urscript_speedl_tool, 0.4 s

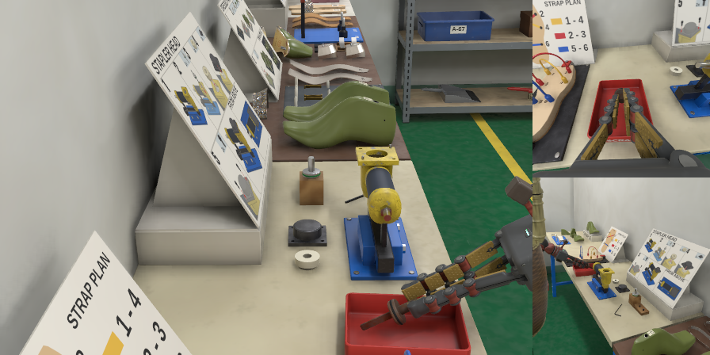R 182 493 759, -86 50 9, 11 1 99, 9. Base. Camera 1355, -1 39 92, 100 3 0

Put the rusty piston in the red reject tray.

speedl(in_tool([-0.005, 0.000, 0.001, 0.00, 0.00, 0.00]), a=5)
rq_move(255)
set_base([0.000, 0.000, 0.000])
